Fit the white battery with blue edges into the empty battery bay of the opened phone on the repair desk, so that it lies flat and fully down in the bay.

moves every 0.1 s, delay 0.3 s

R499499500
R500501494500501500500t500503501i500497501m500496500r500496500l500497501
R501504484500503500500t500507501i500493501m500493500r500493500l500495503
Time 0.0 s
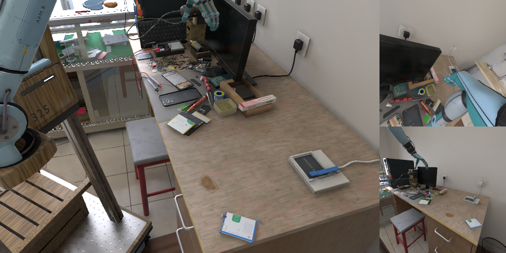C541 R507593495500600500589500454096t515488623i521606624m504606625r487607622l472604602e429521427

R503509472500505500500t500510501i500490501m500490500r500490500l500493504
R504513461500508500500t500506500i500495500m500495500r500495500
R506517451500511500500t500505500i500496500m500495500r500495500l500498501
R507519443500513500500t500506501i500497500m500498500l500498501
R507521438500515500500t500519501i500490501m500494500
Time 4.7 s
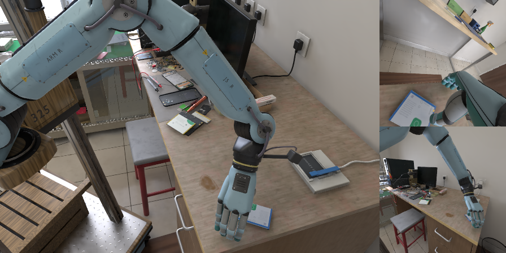C541 R531660347500600500467500406078t515501624i521593625m504593625r488594622l472595607e470542388

R522499516e509513502
R526500519500501500500e511516503
R525500519
R521499515
R513499510
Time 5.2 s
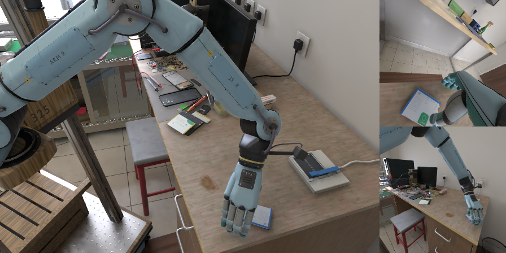C541 R536660351500600500467500406078t515501624i521593625m504593625r488594622l472595607e471544388

R507499505500500499500
hold
hold
hold
hold
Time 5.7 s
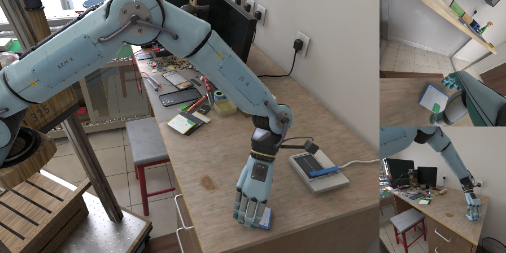C541 R543660356500600500466500406078t515501624i521593625m504593625r488594622l472595607e475549390

R499500500
R499502501
R499504501
R499505501
R499505500
R499505500
R499506500
R499506500
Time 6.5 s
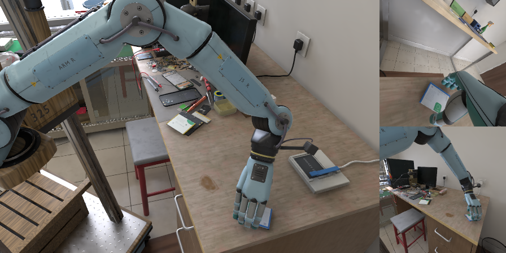C541 R543661356500600500466500406078t515501624i521593625m504593625r488594622l472595607e475550390

R499506500
R499506500
R499506500
R499498500
hold
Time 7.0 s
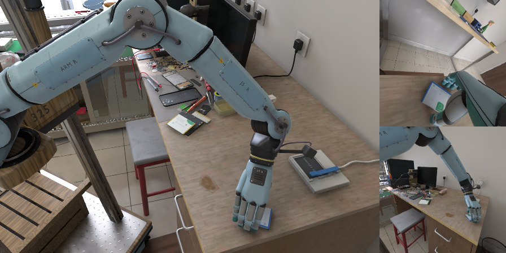C541 R543664356500600500466500406078t515501624i521593625m504593625r488594622l472595607e476552390

hold
hold
hold
hold
Rt500503500i500496500m500497500r500497500l501497501
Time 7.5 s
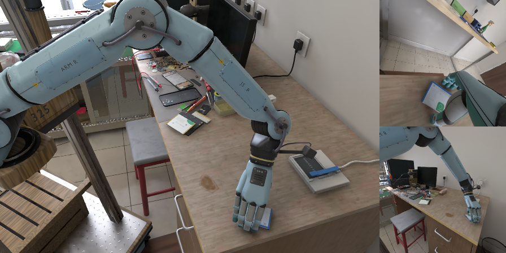C541 R543664356500600500466500406078t515501624i521593625m504593625r488594622l472595607e476552390

R499498501t500507500i500493500m500493500r500493500l501494502
Rt500510500i500490500m500490500r500491500l500492502
Rt500511500i500490500m500489500r500490500l500491501
Rt500511500i500489500m500489500r500490500l500490500
Rt500510500i500489500m500489500r500489500l500490500
Rt500501500i500499500m500501500r500496500l500497500
Rt500507499i500496499m500498499r500497500l500497500
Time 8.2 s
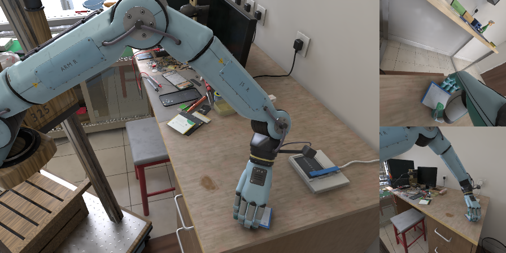C541 R543664356500600500466500406056t515511624i521582625m504582625r488583622l473584609e476552390

Rt500509498i500496499m500497499r500496500l500497500
Rt501510499i500495500l500496500
Rt501511499i500495500m500495500
Rt501512498i500494499
Rt501513498m500495499
Rt501514498i500493499
